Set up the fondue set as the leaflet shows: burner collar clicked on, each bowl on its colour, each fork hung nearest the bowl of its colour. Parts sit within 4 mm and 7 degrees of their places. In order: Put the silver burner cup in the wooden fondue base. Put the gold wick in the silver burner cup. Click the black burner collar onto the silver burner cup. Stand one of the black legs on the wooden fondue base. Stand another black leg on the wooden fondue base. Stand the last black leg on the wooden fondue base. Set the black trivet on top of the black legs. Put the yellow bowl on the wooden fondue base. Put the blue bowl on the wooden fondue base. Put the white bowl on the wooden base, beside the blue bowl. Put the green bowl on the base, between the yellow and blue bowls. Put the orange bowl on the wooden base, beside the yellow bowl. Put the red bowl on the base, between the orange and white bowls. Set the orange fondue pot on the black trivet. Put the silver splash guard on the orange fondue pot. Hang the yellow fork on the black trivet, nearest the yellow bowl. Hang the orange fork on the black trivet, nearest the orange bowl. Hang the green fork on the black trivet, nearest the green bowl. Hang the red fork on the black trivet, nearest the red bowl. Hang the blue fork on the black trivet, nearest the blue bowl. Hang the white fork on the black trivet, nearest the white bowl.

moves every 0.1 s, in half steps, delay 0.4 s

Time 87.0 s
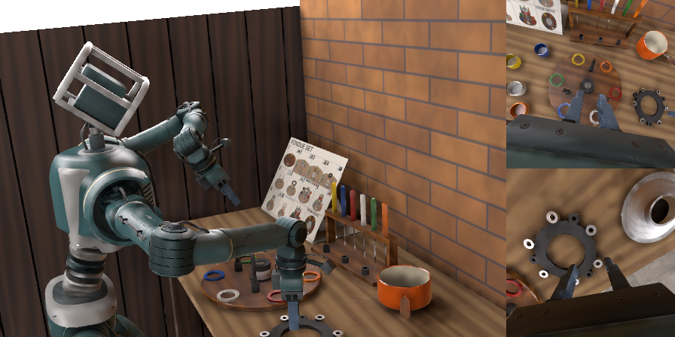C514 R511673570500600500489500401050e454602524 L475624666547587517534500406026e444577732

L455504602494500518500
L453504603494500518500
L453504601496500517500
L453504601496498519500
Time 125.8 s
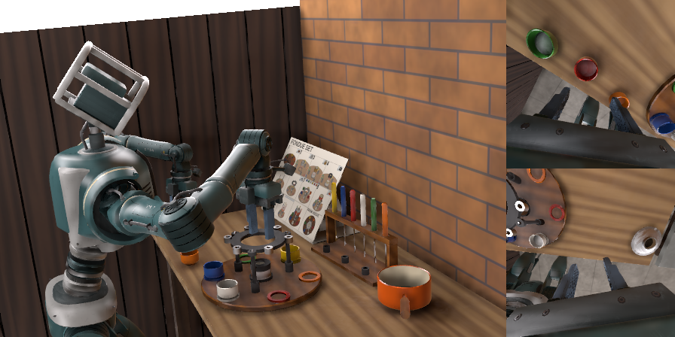C514 R494624592500600500564500423046e461591529 L424664747490599488571499430074e358602775

L476530559497494505500
L487530534499496504500
L496526511
L502518500
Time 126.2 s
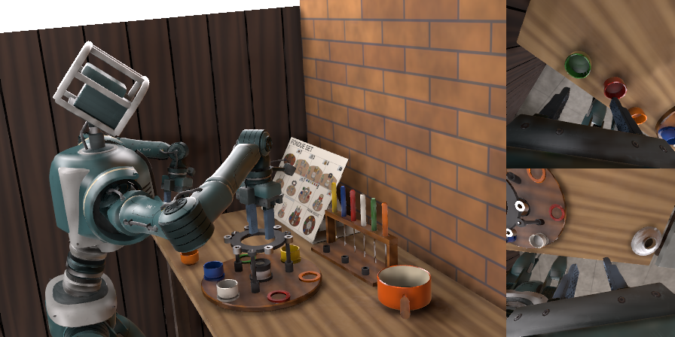C514 R494624592500600500564500423046e461591529 L417667765485597481576499435074e351603773

hold
L500502500
hold
hold
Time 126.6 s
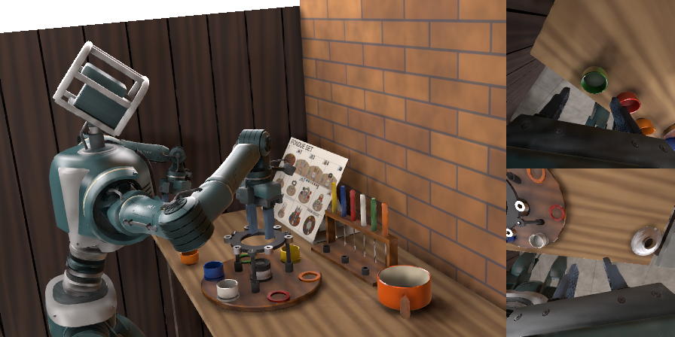C514 R494624592500600500564500423046e461591529 L415673771483596479577500436074e352603773

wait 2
L504514499500500498500
L507528496
L505542497
L504546499
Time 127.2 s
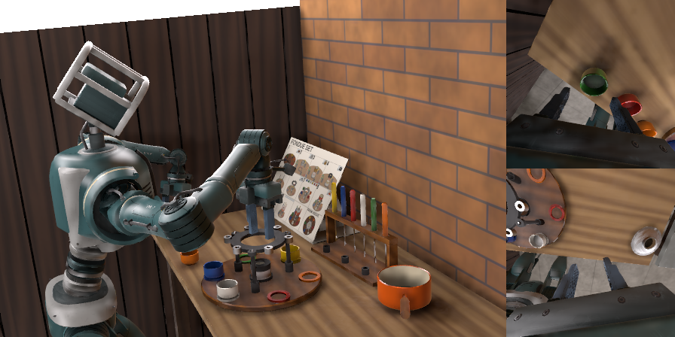C514 R494624592500600500564500423046e461591529 L415674771483596480577500436074e352603773

L502536500
L500520500502502500460
L500508502502502500460
L500504500500500500460
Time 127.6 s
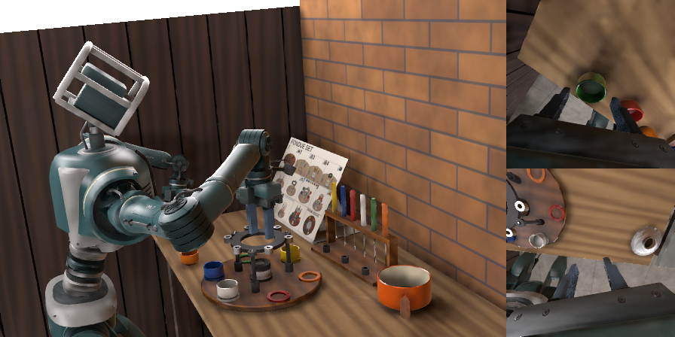C514 R494624592500600500564500423046e461591529 L416682770484596480577500436074e355603774

L500502500500500500460
L500502500500500500490
L500502500500500500490
L500502500500500500490
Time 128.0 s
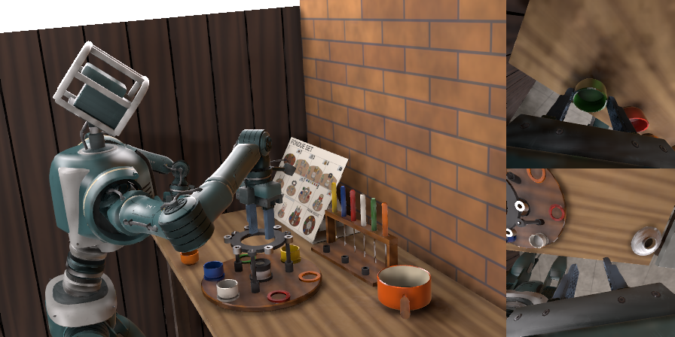C514 R494624592500600500564500423046e461591529 L416684770483597480577500436057e356604774

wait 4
L500480498
L505456495
L521440477500498498500
L539438454498496500500
L554452439498494500500
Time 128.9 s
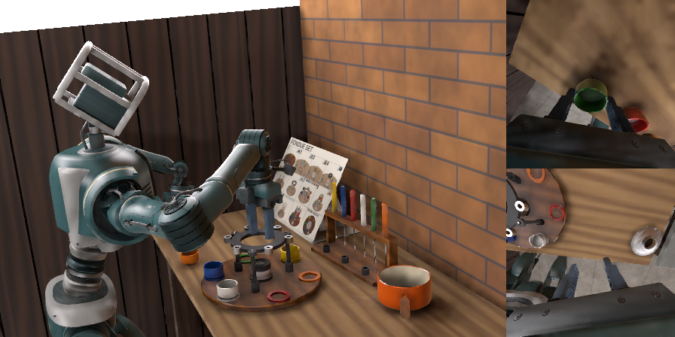C514 R494624592500600500564500423046e461591529 L416683770483597480577500436057e355603774

L564468428500494500500
L567484423500494500500
L570496421500494500500
L572500418498494498500e588496509
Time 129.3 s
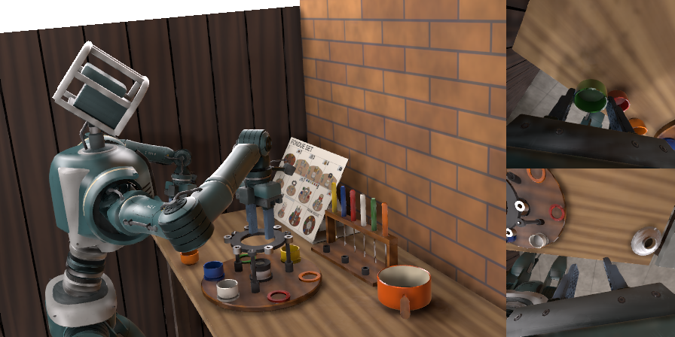C514 R494624592500600500564500423046e461591529 L424671762484597480578500438057e358603775

L572500418498494498500e593492504
L570500419500494498500
L570500419500494500500
L570498421500494500500
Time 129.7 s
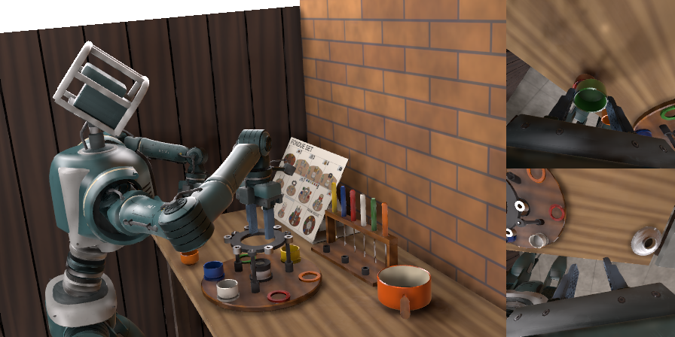C514 R494624592500600500564500423046e461591529 L438669745485597479581500441057e376603777

L572500420500494498500
L570500421500494498500
L570500419e596498460
L570500419500496500500
